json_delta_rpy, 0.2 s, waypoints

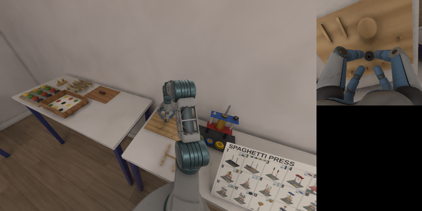R 614 -216 60, -1 0 -100, 92 -38 0, 42, tips 0 -31 157, 30 0 158, 0 30 158, -31 0 157. Base. Camera 18 128 760, 70 -32 -64, -41 -91 0

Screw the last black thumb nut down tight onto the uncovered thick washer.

{"arm": {"position": {"x": 0.0, "y": -0.3, "z": -8.5}, "rotation": {"roll": 0.0, "pitch": -0.3, "yaw": 0.0}, "thumb": {"thumb_x": 0.0, "thumb_y": 0.4, "thumb_z": 0.0}, "index": {"index_x": 0.7, "index_y": 0.0, "index_z": 0.0}, "middle": {"middle_x": 0.0, "middle_y": 0.8, "middle_z": 0.0}}}
